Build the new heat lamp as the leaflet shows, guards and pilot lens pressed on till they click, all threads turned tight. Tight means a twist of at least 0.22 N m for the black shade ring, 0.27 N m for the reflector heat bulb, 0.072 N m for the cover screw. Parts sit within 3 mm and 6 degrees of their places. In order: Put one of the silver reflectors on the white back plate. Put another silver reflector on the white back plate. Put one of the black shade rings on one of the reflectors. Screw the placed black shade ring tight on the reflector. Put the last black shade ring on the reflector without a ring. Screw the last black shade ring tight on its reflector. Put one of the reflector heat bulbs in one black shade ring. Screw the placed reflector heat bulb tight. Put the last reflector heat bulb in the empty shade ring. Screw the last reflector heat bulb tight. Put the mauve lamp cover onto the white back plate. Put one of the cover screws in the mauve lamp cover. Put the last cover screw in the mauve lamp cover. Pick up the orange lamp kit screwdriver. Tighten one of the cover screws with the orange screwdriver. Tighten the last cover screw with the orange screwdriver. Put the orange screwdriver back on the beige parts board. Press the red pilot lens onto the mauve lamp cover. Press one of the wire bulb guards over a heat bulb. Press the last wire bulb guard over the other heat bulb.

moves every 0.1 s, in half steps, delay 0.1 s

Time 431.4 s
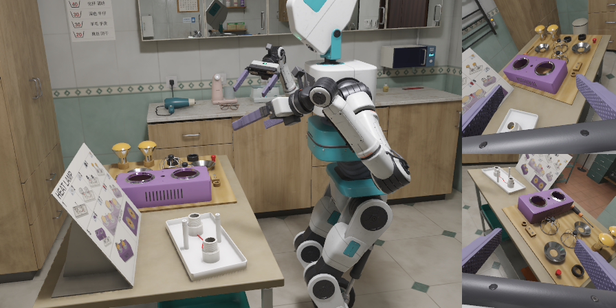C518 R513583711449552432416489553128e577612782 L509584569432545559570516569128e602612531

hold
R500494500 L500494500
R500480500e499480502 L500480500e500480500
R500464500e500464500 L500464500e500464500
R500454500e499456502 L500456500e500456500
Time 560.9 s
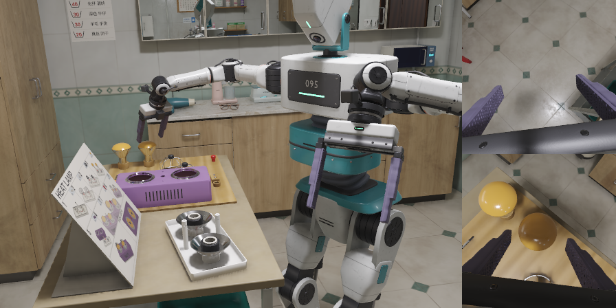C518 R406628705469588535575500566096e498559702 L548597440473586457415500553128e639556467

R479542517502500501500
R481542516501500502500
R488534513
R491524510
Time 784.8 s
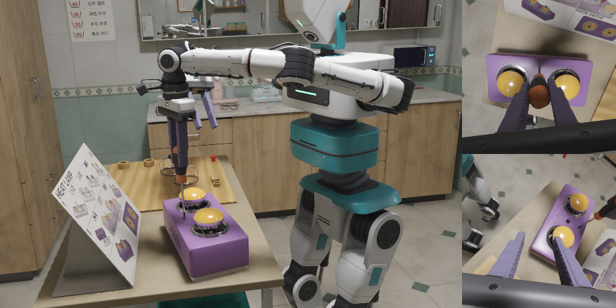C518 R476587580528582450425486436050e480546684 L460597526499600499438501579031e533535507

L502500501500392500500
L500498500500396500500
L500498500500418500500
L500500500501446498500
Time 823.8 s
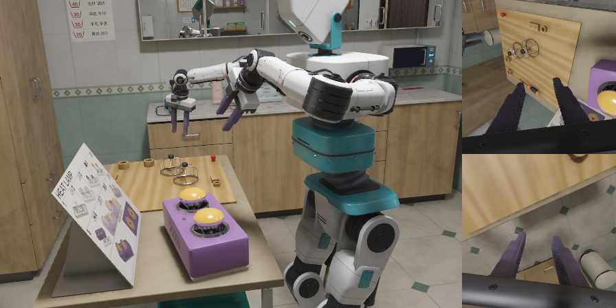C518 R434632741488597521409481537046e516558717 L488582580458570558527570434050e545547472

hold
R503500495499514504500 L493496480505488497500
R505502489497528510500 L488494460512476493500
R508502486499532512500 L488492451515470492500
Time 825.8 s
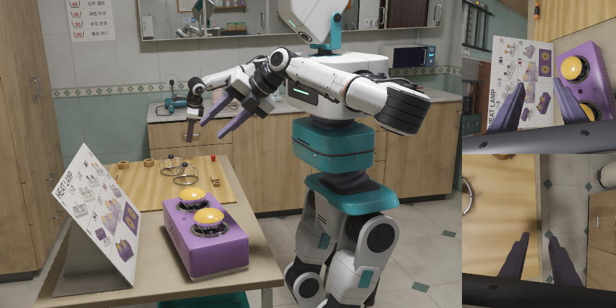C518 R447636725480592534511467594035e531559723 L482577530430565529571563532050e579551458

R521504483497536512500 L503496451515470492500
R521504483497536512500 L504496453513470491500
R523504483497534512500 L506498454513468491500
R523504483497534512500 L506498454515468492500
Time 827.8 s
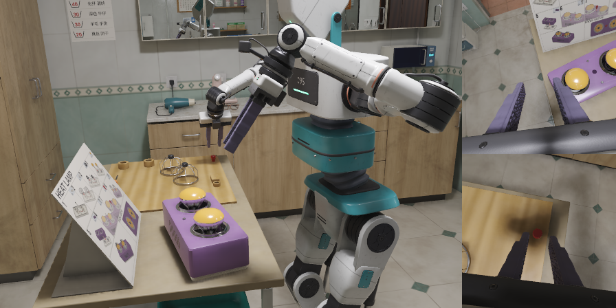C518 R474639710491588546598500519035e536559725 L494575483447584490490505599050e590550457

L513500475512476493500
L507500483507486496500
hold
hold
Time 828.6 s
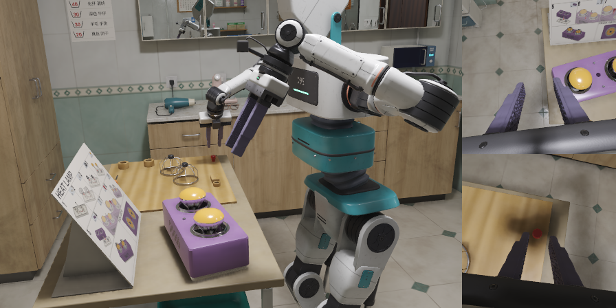C518 R474639710491588546598500519035e536559725 L496575480451587489479500598050e589550457

R491540516
R492548521 L500500500
R494546521
R495536517
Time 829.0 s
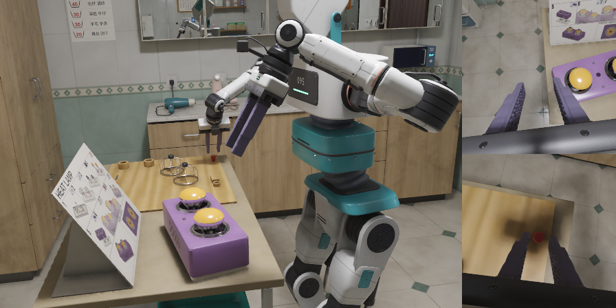C518 R473648713492588546598499519035e534560724 L496575480451587489479500598050e589550457

R497524512
R498518508
R498514506
R499508504
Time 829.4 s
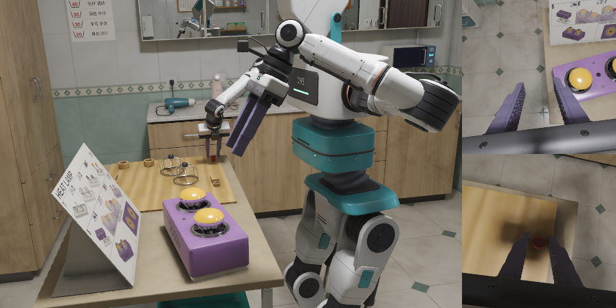C518 R472654716491588546598500519035e532560724 L496575480451587489479500598050e590550457

hold
hold
R500500500500502500465
hold
hold
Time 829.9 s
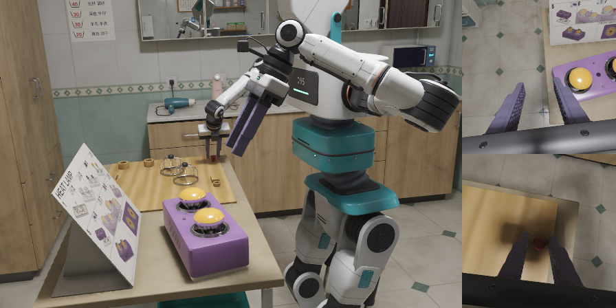C518 R472654716491588546598500519035e532560724 L496575480451587489479500598050e590550457

hold
hold
hold
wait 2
R500478500
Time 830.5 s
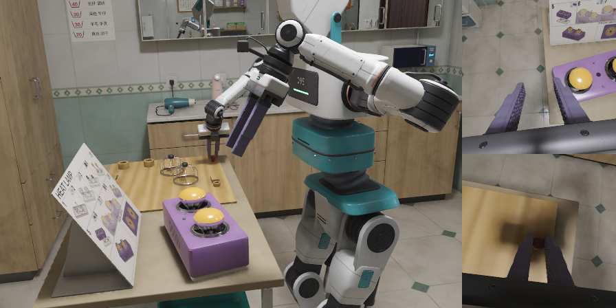C518 R472654716492588546598500518021e532560724 L496575480451587489479500598050e590550457

R499460498500498500500
R493458481500490500500
R481462462500480500500
R473464445500472500500
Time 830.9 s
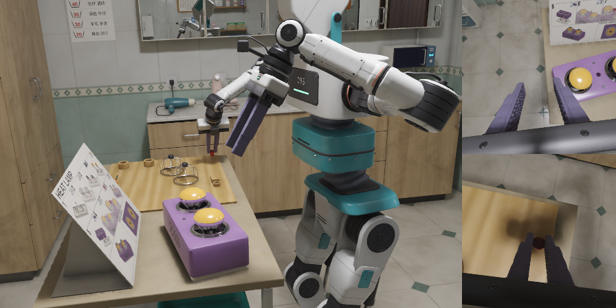C518 R470645712488588545597500526021e534559724 L496575480451587489479500598050e590550457

R469466430500468500500
R471464422500466500500
R472460418500464500500
R475456415500464500500
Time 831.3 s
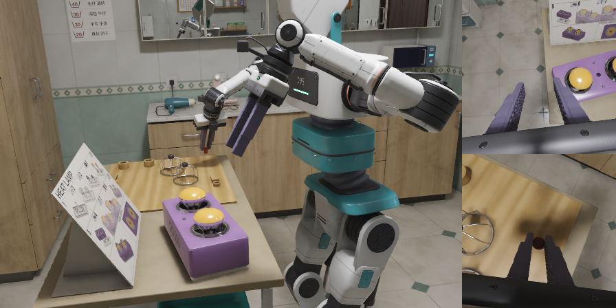C518 R464638698478588541588500547021e530559723 L496575480451587489479500598050e590550457

R478454413500464500500
R481452410500464500500
R483448409500464500500
R485446409500466500500e453484475 Le502500501
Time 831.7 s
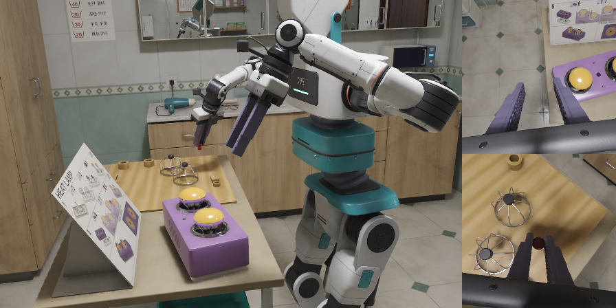C518 R460627678467588534572500570021e522559720 L496575480451587489479500598050e589550457

R487448410500466500500
R489448408500466500500
R491448409500468500500
R491446409498468499500
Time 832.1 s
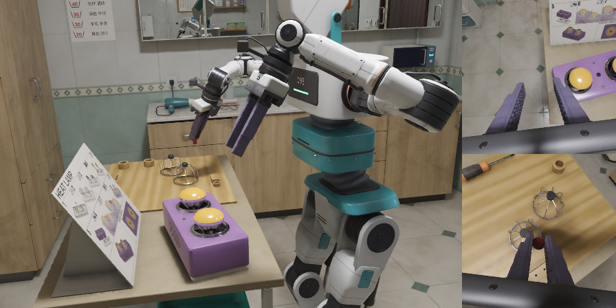C518 R457615657459588524551500586021e510556713 L496575480451587489479500598050e590549457

R494448407498468499500
R496448406500466500500e453468452
R498448406500466500500e457464451
R498450406500466500500e461468452
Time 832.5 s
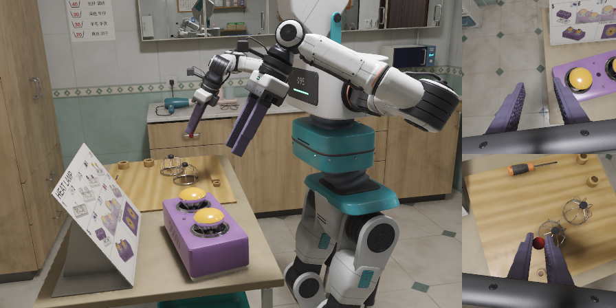C518 R456603637454588514527499596021e499550703 L496575480451587489479500598050e590549457

R501452405498466499500e463472445
R503452404498466499500e467470446
R503452404500466500500
R503456404499464502500
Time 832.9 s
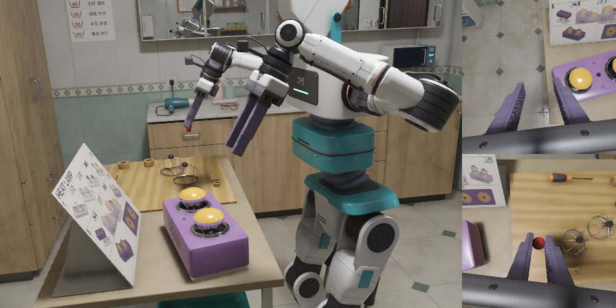C518 R456591613453588500498499600021e489541687 L496575480451587489479500598050e590549457

R505460404498464501500
R509462405498464499500
R508466407500464500500
R510472409500464500500e487482447
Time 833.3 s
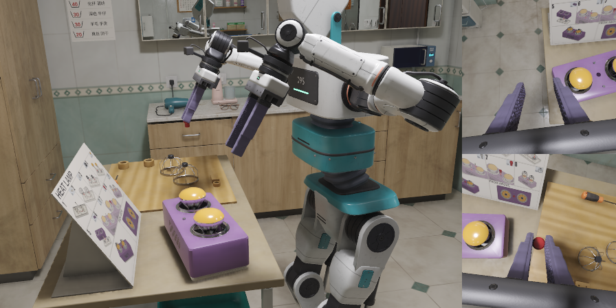C518 R458583594454588488474499597021e485538677 L496575480451587489479500598050e590549457

R510476409498464501500e491484450
R513482414498464501500
R512490418498464499500
R513498421500464500500
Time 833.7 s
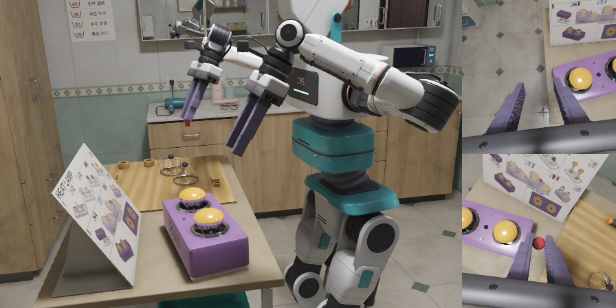C518 R461579572460588475446499584021e481535662 L496575480451587489479500598050e590550457

R514502423499464502500
R515510427498464501500
R514518431498464499500
R513526435498464499500
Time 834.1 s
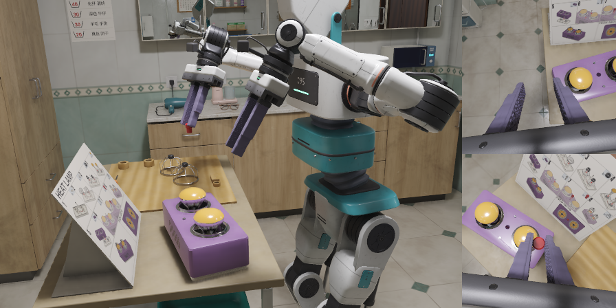C518 R464581556469588465425499566021e479537653 L496575480451587489479500598050e590550457

R516536440500464500500
R516546446499464502500
R515554452498466501500
R514564456498466499500
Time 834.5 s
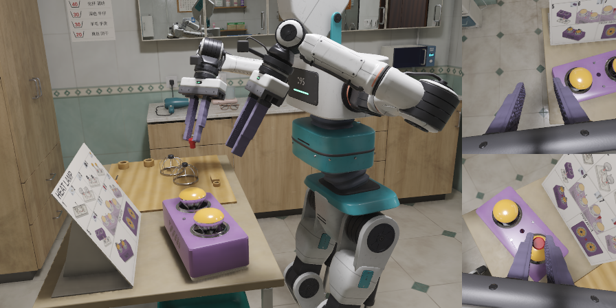C518 R467589545478588459411499545021e478542647 L496575480451587489479500598050e590550457

R512574462500464500500
R515586469500464500500
R515592475498466499500
R513594481498468499500
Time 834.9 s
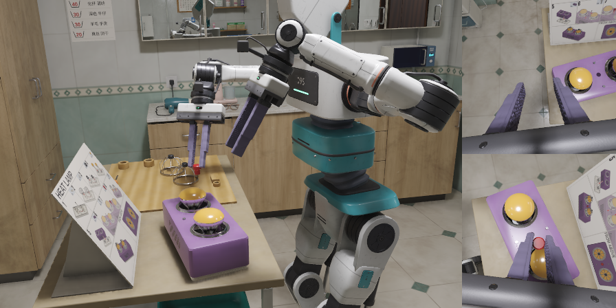C518 R471609536492588454401499517021e477557642 L496575480451587489479500598050e590550457

R510592486500472500500
R506576493500480500500
R505554497499486502500e502522501
R502526501
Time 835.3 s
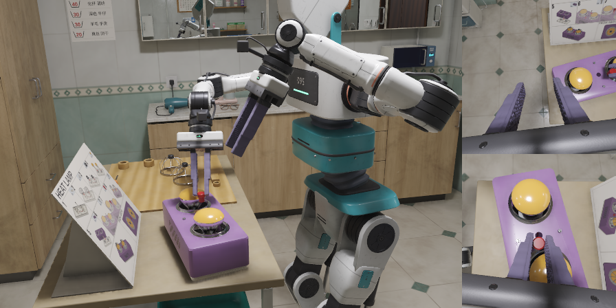C518 R472625534499588453400500501021e477565641 L496575480451587489479500598050e590550457

R502506501500498500500
hold
hold
hold
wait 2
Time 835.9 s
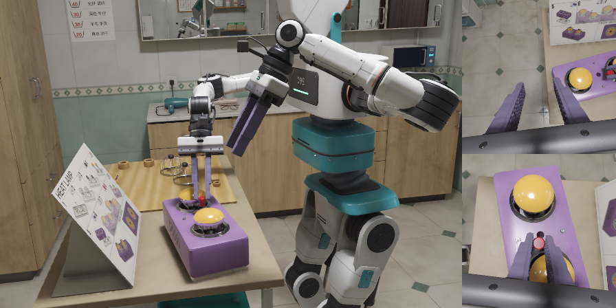C518 R473627534500588453400499499021e477566641 L496575480451587489479500598050e590549457

R498498499
hold
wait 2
R498508483
R498516468
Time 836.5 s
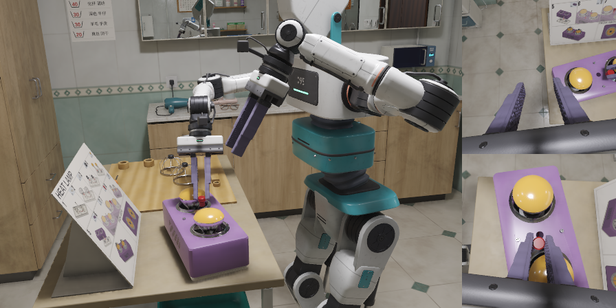C518 R472627534500588453400499499021e478566640 L496575480451587489479500598050e590549457

R500520471
R498520483500500500500
R500512494
R501504498
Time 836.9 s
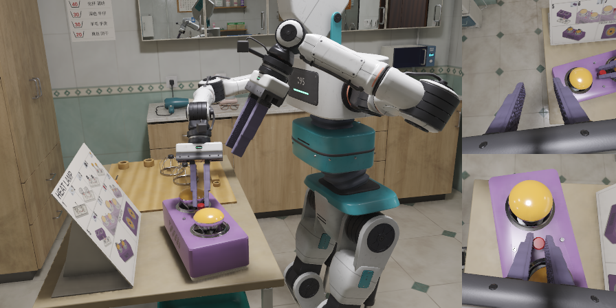C518 R472631529500588453400500499021e478568635 L496575480451587489479500598050e590549457

R500500500
hold
hold
R500502500
R498506499
